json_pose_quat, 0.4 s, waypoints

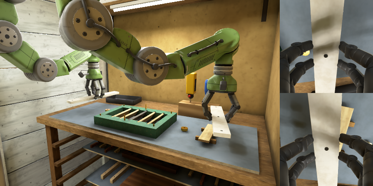R 511 -385 98, -1 1 -100, -34 94 1, 38, tips 18 -27 146, 18 27 146, -18 27 146, -18 -27 146. L 466 258 99, 1 0 -100, 6 100 0, 38, tips 18 26 146, 18 -28 146, -18 -28 146, -18 26 146. Base. Camera -146 -565 310, 76 62 -20, 63 -77 -1
{"right": {"position": [0.511, -0.385, 0.098], "rotation": [0.002, 0.174, -0.985, -0.007], "gripper": 0.038, "thumb": [0.018, -0.027, 0.146], "index": [0.018, 0.027, 0.146], "middle": [-0.018, 0.027, 0.146], "ring": [-0.018, -0.027, 0.146]}, "left": {"position": [0.466, 0.258, 0.099], "rotation": [0.003, 0.030, 1.000, -0.002], "gripper": 0.038, "thumb": [0.018, 0.026, 0.146], "index": [0.018, -0.028, 0.146], "middle": [-0.018, -0.028, 0.146], "ring": [-0.018, 0.026, 0.146]}, "base": [0.000, 0.000, 0.000]}

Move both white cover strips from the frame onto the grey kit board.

{"right": {"position": [0.532, -0.435, 0.098], "rotation": [0.002, 0.073, -0.997, -0.004], "gripper": 0.024, "thumb": [0.018, -0.010, 0.141], "index": [0.018, 0.002, 0.138], "middle": [-0.018, 0.002, 0.138], "ring": [-0.018, -0.002, 0.138]}, "left": {"position": [0.451, 0.300, 0.099], "rotation": [0.001, -0.073, 0.997, -0.001], "gripper": 0.024, "thumb": [0.018, 0.008, 0.140], "index": [0.018, -0.003, 0.138], "middle": [-0.018, -0.003, 0.138], "ring": [-0.018, 0.002, 0.138]}}
